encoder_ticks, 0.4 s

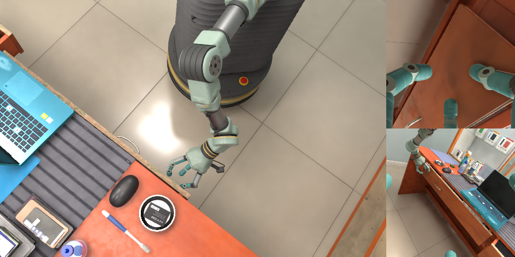R joints 49 34 -6 108 -92 96 -146, 451 -125 401, 2 99 -12, 100 -2 -2, 142, tips 0 -82 147, 71 41 147, -71 41 147. L joints 108 46 132 96 110 71 -88, 337 719 46, 62 34 -70, -26 94 22, 51, tips 0 34 147, 29 -17 147, -29 -17 147. Torso joints 195. Camera 438 941 1321, -13 -29 -95, -99 14 9
2602,2434,1976,3282,997,3143,386,142,0,-82,147,71,41,147,-71,41,147,3281,2577,3555,3142,3305,2853,1046,51,0,34,147,29,-17,147,-29,-17,147,195

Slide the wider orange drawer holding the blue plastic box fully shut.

2603,2434,1976,3282,997,3142,386,142,0,-82,147,71,41,147,-71,41,147,3275,2578,3558,3123,3305,2845,1060,57,0,43,148,29,-17,147,-29,-16,147,195
